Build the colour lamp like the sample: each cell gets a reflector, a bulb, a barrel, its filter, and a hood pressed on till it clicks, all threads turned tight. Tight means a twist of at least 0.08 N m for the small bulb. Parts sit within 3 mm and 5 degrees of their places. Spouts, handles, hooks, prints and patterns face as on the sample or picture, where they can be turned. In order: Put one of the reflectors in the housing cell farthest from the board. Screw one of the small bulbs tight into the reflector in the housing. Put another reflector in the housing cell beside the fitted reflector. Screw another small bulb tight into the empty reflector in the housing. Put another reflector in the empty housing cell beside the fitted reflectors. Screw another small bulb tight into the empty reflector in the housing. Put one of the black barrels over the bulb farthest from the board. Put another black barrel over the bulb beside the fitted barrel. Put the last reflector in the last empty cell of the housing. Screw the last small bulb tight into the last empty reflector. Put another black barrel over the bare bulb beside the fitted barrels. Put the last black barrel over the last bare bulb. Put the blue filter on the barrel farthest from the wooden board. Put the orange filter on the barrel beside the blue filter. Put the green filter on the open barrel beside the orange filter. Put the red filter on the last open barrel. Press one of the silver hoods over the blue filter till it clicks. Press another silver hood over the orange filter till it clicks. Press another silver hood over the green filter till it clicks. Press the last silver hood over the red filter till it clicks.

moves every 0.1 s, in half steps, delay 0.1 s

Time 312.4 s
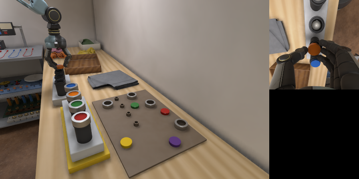C528 R387578474495600498409495460041t500467677i530524678m500532679r470524678e331442400

Rm500493498
Rm500492498
Rt500505498
Rt500506498m500491498r500499500
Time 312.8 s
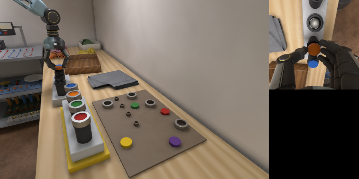C528 R385579474495600497409494458041t500467677i530525678m500532679r470525677e331443401

Ri500499500
Rt500508498m500490498r500498500
Rt500509498i500498500
Rt500508498
